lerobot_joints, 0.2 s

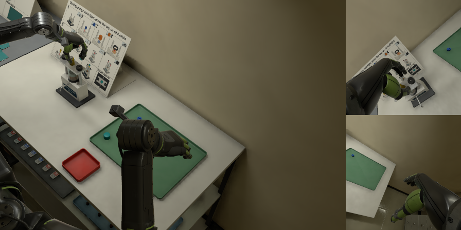R joints 102 64 -50 107 -95 110 -141, 418 -324 1227, 0 0 -100, 100 0 0, 96, tips 15 -12 123, 21 106 124, 4 106 125, -13 107 122, -28 104 102. L joints 86 65 -69 98 69 -76 35, 545 355 1049, 0 0 -100, -100 -5 0, 36, tips 15 -21 124, 24 -72 125, 7 -73 125, -10 -40 66, -21 -39 60. Torso joints 404. Base. Camera 9 -709 2017, 50 46 -74, 75 -65 11
{"right_j1.pos": 102.5, "right_j2.pos": 63.5, "right_j3.pos": -50.0, "right_j4.pos": 106.9, "right_j5.pos": -95.4, "right_j6.pos": 109.9, "right_j7.pos": -141.2, "right_grip.pos": 100, "right_thumb_x.pos": 15.0, "right_thumb_y.pos": -12.0, "right_thumb_z.pos": 123.1, "right_index_x.pos": 21.1, "right_index_y.pos": 105.6, "right_index_z.pos": 124.2, "right_middle_x.pos": 4.0, "right_middle_y.pos": 106.3, "right_middle_z.pos": 125.3, "right_ring_x.pos": -12.5, "right_ring_y.pos": 106.7, "right_ring_z.pos": 121.6, "right_little_x.pos": -28.1, "right_little_y.pos": 104.3, "right_little_z.pos": 102.2, "left_j1.pos": 85.6, "left_j2.pos": 65.1, "left_j3.pos": -69.0, "left_j4.pos": 97.9, "left_j5.pos": 69.5, "left_j6.pos": -76.2, "left_j7.pos": 34.9, "left_grip.pos": 38, "left_thumb_x.pos": 14.7, "left_thumb_y.pos": -21.0, "left_thumb_z.pos": 124.0, "left_index_x.pos": 23.8, "left_index_y.pos": -72.2, "left_index_z.pos": 125.3, "left_middle_x.pos": 6.8, "left_middle_y.pos": -72.7, "left_middle_z.pos": 125.2, "left_ring_x.pos": -9.7, "left_ring_y.pos": -40.1, "left_ring_z.pos": 65.9, "left_little_x.pos": -21.1, "left_little_y.pos": -38.7, "left_little_z.pos": 59.9, "t1.pos": 403.7, "forward.pos": 0.0, "left.pos": 0.0, "turn_left.pos": 0.0}

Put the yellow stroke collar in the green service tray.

{"right_j1.pos": 102.2, "right_j2.pos": 63.8, "right_j3.pos": -50.0, "right_j4.pos": 107.3, "right_j5.pos": -95.5, "right_j6.pos": 109.6, "right_j7.pos": -141.2, "right_grip.pos": 100, "right_thumb_x.pos": 14.9, "right_thumb_y.pos": -12.0, "right_thumb_z.pos": 123.1, "right_index_x.pos": 21.1, "right_index_y.pos": 105.6, "right_index_z.pos": 124.2, "right_middle_x.pos": 3.9, "right_middle_y.pos": 106.3, "right_middle_z.pos": 125.3, "right_ring_x.pos": -12.6, "right_ring_y.pos": 106.7, "right_ring_z.pos": 121.6, "right_little_x.pos": -28.2, "right_little_y.pos": 104.3, "right_little_z.pos": 102.2, "left_j1.pos": 87.2, "left_j2.pos": 66.7, "left_j3.pos": -69.4, "left_j4.pos": 93.3, "left_j5.pos": 70.2, "left_j6.pos": -76.4, "left_j7.pos": 32.4, "left_grip.pos": 38, "left_thumb_x.pos": 14.6, "left_thumb_y.pos": -20.8, "left_thumb_z.pos": 124.0, "left_index_x.pos": 23.8, "left_index_y.pos": -72.1, "left_index_z.pos": 125.3, "left_middle_x.pos": 6.8, "left_middle_y.pos": -73.3, "left_middle_z.pos": 125.2, "left_ring_x.pos": -9.8, "left_ring_y.pos": -40.2, "left_ring_z.pos": 65.7, "left_little_x.pos": -20.9, "left_little_y.pos": -38.6, "left_little_z.pos": 60.0, "t1.pos": 405.9, "forward.pos": -0.1, "left.pos": 0.2, "turn_left.pos": 0.0}
